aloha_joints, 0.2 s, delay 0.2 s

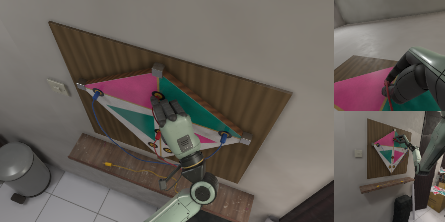R joints 43 32 95 114 -70 -65, 640 -192 1392, 76 64 -10, 1 14 99, 0, tips 20 43 148, 22 68 150, 8 54 76, -13 51 68. Torso joints 725. Camera 204 -341 2106, 50 14 -85, 26 -96 0
[0.750, 0.565, 1.658, 1.997, -1.215, -1.129, 0.00, 0.020, 0.043, 0.148, 0.022, 0.068, 0.150, 0.008, 0.054, 0.076, -0.013, 0.051, 0.068, 0.725]

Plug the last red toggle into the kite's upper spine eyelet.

[0.733, 0.581, 1.608, 2.006, -1.215, -1.172, 0.00, 0.024, 0.074, 0.135, 0.028, 0.038, 0.135, 0.008, 0.054, 0.076, -0.013, 0.051, 0.068, 0.725]
